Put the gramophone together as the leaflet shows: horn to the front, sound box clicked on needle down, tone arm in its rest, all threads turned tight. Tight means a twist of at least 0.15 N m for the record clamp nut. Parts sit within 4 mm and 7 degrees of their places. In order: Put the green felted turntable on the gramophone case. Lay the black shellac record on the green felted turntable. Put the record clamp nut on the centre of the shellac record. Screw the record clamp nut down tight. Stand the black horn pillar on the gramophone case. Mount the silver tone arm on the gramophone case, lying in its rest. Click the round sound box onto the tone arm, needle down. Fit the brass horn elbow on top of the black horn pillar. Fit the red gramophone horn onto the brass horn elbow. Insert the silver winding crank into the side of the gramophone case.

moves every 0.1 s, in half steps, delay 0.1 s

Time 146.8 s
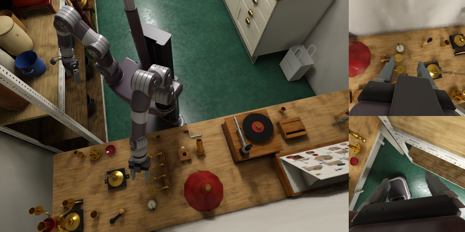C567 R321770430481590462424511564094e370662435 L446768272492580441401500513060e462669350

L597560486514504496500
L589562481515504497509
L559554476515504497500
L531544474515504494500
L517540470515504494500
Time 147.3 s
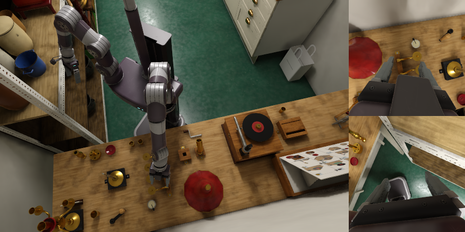C567 R321769430481590462424511564094e370662435 L464782268492588452402501518069e469680341

L510540471514504496504
L491534472514504496500
L472526473514504496500
Re500502500 L463524472513504498500e476510441
L458526469513504498503
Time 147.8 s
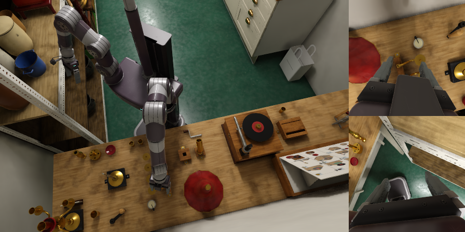C567 R321770430481590462424511564094e370663435 L461792260493594465402501522073e466683323

L447536461515504497500
L436548455518506496503
L443556454516506495500
L459558458514504496500
L477550468510502499500
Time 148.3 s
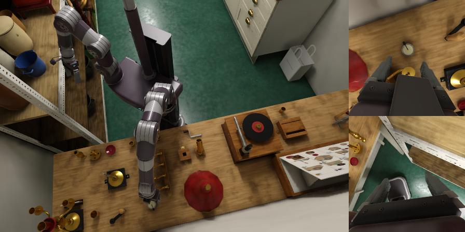C567 R321770429481590462424511564094e370662435 L447805248496598480403502526079e457700309

L489536480504502500500
L496518491502502501500
hold
hold
hold
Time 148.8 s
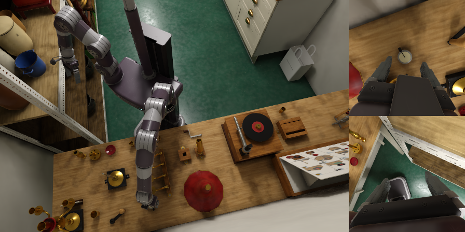C567 R321770430481590462424511564094e370662435 L446810245496599483404501527079e456706305

L502498501
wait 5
L500496500
hold
hold
hold
